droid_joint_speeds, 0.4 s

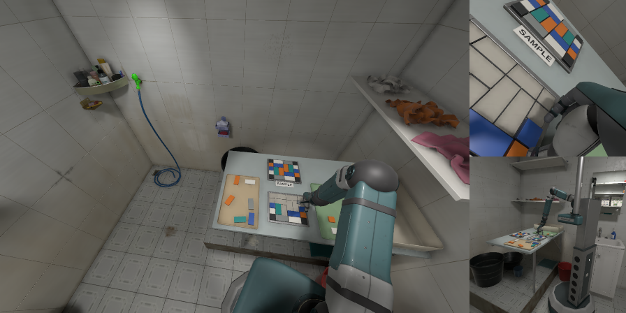R joints -5 60 104 -8 -13, 563 55 900, -20 -15 -97, 93 27 -23, 27, tips 15 18 125, 15 76 125, 6 44 74. Torso joints 840. Base. Camera 8 213 1790, 58 34 -74, 50 -86 0

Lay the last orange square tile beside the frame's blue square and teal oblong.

[0.30, -0.10, 0.24, -0.48, -0.44, 0.72, 0.000, 0.000, 0.000, 0.000, 0.000, 0.000, 0.000, 0.000, 0.000, 0.000, 0.000, 0.000, 0.000]
